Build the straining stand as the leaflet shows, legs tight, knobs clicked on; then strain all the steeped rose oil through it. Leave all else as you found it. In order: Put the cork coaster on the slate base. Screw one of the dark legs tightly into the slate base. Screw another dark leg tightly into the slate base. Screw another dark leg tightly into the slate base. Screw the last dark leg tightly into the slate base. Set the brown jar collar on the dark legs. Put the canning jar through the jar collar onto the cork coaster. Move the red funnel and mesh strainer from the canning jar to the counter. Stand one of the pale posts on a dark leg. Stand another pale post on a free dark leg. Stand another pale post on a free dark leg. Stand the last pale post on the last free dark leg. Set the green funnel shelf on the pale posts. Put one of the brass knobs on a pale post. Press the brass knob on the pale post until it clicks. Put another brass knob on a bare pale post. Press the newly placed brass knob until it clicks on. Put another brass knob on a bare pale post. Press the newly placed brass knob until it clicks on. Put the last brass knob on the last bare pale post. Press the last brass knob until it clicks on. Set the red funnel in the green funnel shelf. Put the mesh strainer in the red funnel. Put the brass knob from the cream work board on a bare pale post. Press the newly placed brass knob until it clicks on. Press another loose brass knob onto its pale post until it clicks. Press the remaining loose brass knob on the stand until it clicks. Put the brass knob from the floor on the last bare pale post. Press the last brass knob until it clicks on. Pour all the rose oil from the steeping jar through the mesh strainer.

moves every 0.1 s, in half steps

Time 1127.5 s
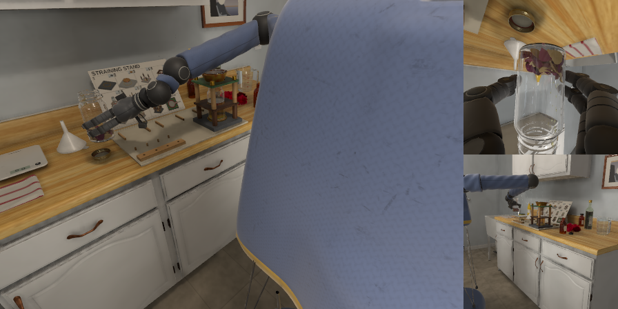C531 R374588440409541506493499400075t500451676i515550678m485547678e529521518

R438546423e406538459
R439548421501500498500e407540455
R439550424e411544453
R441550425e420546450
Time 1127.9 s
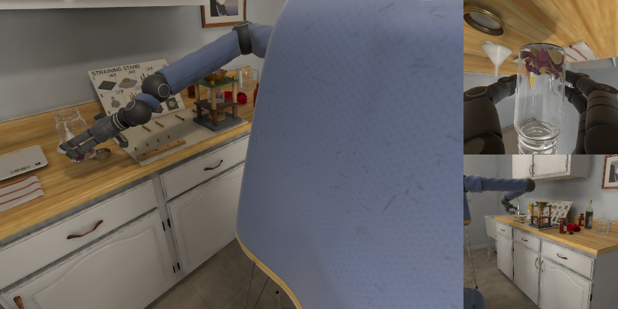C531 R361599424409541507493500400075t500451676i515550678m485547678e509528508

R448556433e429548454
R463554450
R478554469e468534473
R491544486
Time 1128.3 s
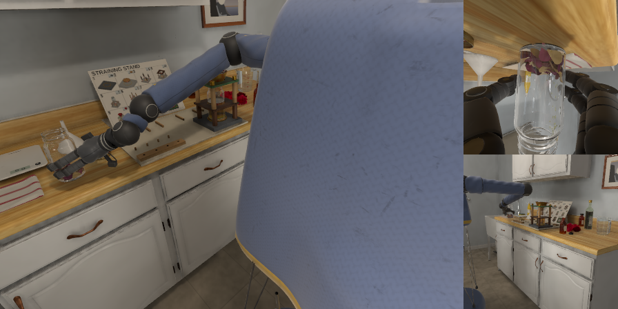C531 R354611415409541507493500400075t500451676i515550678m485547678e498537500

R499532494
R501518498
hold
hold
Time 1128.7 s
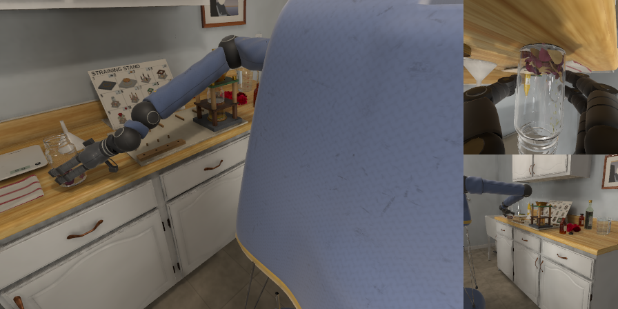C531 R354615415409541507493500400075t500451676i515550678m485547678e497539499

hold
hold
R502500497
R502504497
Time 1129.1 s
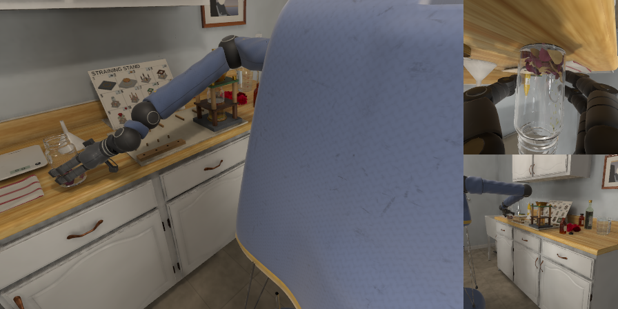C531 R354615415409541507493500400075t500451676i515550678m485547678e497540499

R501508498
R500510497
R500510497e497502498
R501496496e500500500
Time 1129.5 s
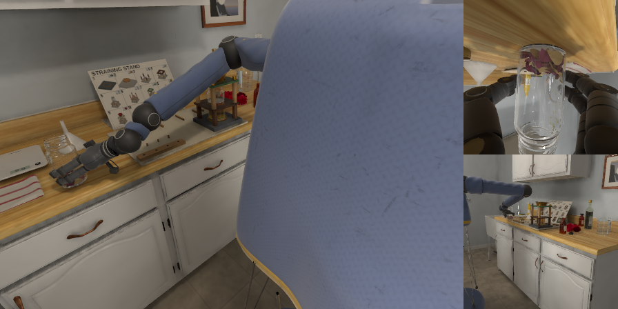C531 R354616415409541507493500400075t500451676i515549678m485547678e497540499

Re503508502
hold
hold
hold
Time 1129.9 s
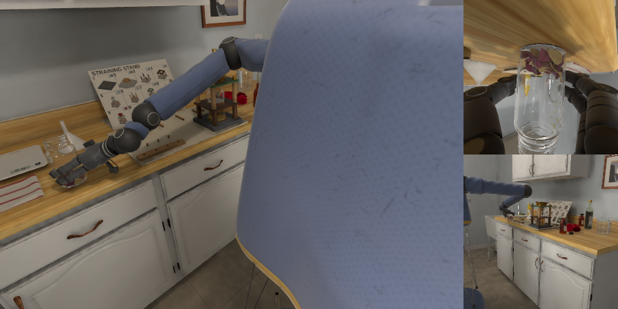C531 R354616415409541506493500400075t500451676i515549678m485547678e497541499

hold
hold
hold
hold
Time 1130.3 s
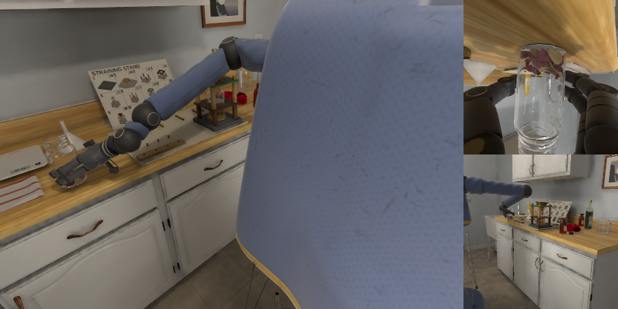C531 R354616415409541507493500400075t500451676i515549678m485547678e497541499

hold
hold
hold
R500498497t500530494i500475496m500475496
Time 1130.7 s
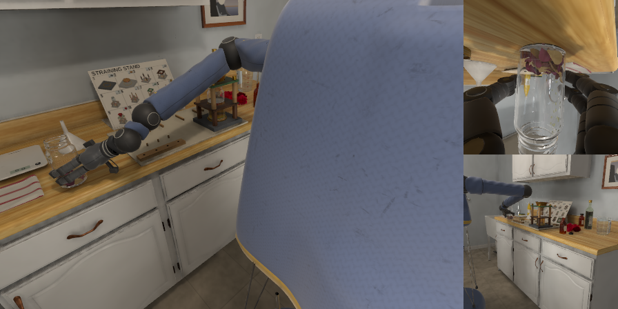C531 R354616415409541507493500400075t500451676i515549678m485547678e497541499

Rt500512499i500490499m500490499
Rt500499500i500501500m500501500
Rt500498500i500502500m500502500
Rt500497500i500503500m500503500
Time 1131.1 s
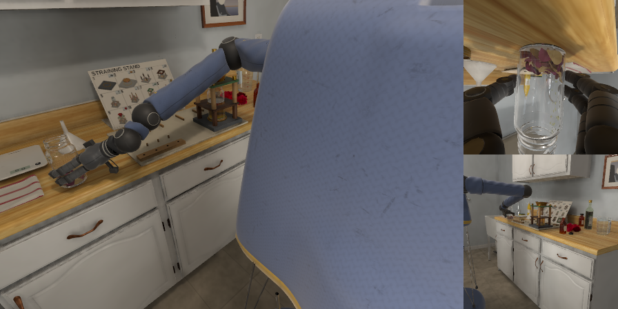C531 R354616415409541507493500400080t500448676i515551678m485549678e497541499

Rt500497500i500504500m500504500
Rt500489500i500511500m500512500
Rt500482500i500518500m500519500
Rt500481500i500518500m500520500
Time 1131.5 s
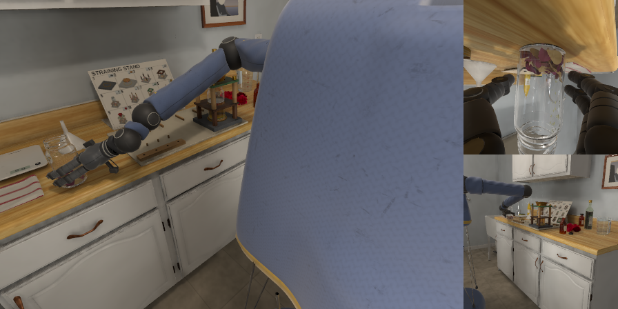C531 R354616415409541507493500400107t500434677i515565678m485563678e497541499

Rm500514500
hold
hold
hold
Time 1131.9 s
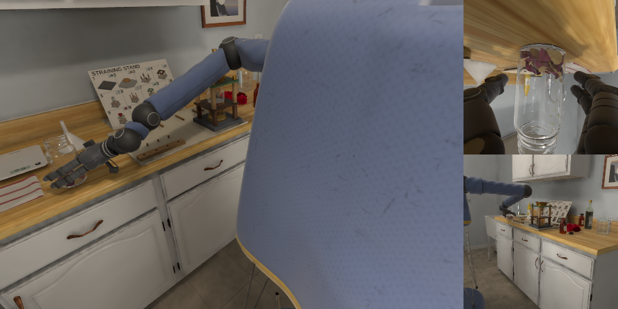C531 R354616415409541507493500400124t500426676i515573678m485573678e497541499

hold
hold
hold
R502498497
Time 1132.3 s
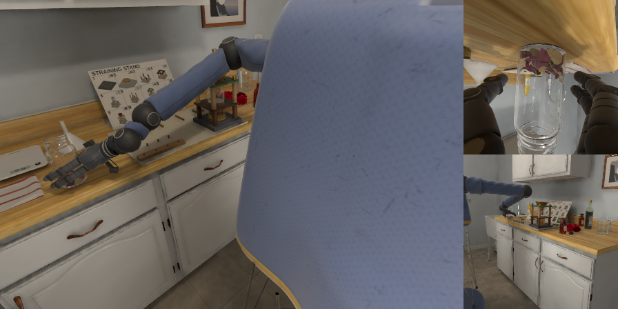C531 R354616415409541507493500400125t500426676i515573678m485573678e497541499

R519490494
R539480495
R560468493e531480526
R574462491e537478530
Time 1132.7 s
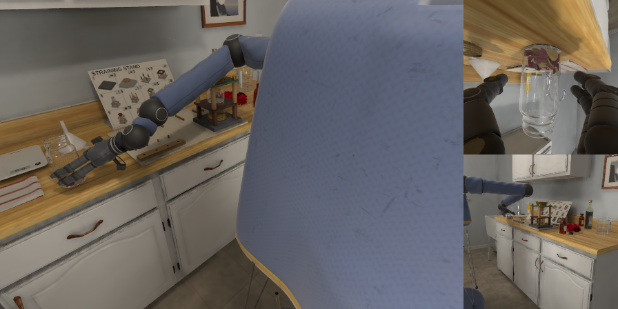C531 R363612414409541506493500400125t500426676i515573678m485573678e501539502

R573454490e538478529
R563450493e536480525
R548450493e527480520
R536454492e519480514
